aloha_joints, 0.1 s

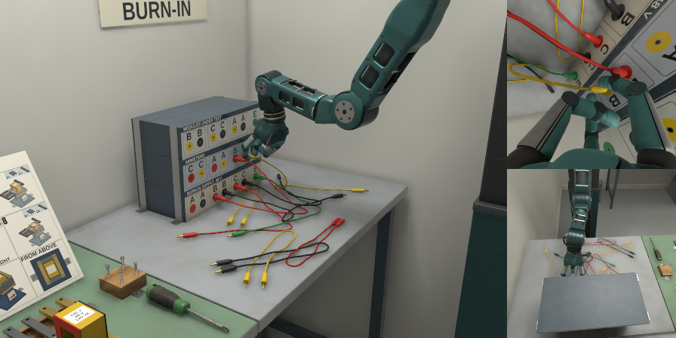R joints 7 24 80 -9 -107 -9, 585 -85 972, 58 -12 -81, 81 8 58, 30, tips 0 30 106, 18 10 153, -17 10 152. Torso joints 836. Base. Camera -239 1079 1441, 55 -77 -34, -82 -58 -1
[0.120, 0.410, 1.397, -0.159, -1.865, -0.153, 0.20, 0.000, 0.030, 0.106, 0.018, 0.010, 0.153, -0.017, 0.010, 0.152, 0.836, 0.000, 0.000, 0.000]

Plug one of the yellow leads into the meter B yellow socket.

[0.134, 0.345, 1.470, -0.146, -1.801, -0.177, 0.20, 0.000, 0.030, 0.106, 0.018, 0.011, 0.152, -0.018, 0.010, 0.152, 0.836, 0.000, 0.000, 0.000]
